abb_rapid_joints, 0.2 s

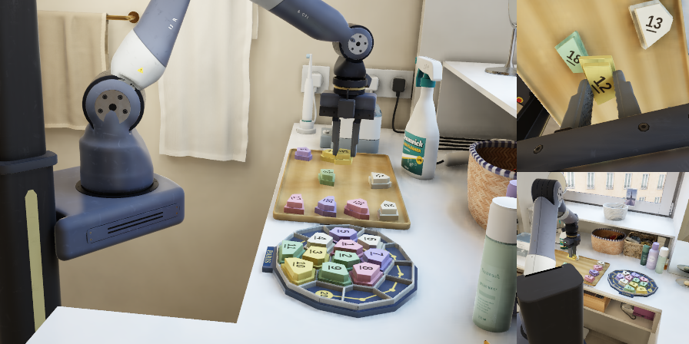R joints 39 35 83 0 61 -69, 423 -297 87, 1 0 -100, 49 -87 1, 26. Torso joints 480. Base. Camera -629 -1000 414, 71 64 -29, 68 -74 4
MoveAbsJ [39.4,35.4,83.5,0.2,60.6,-69.0], vmax, fine, tool0;
g_MoveTo 25.8;
Set_torso [479.9];
Set_base [0.0,0.0,0.0];

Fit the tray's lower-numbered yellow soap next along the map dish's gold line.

MoveAbsJ [45.3,32.4,88.0,-0.3,59.1,-72.6], vmax, fine, tool0;
g_MoveTo 21.0;
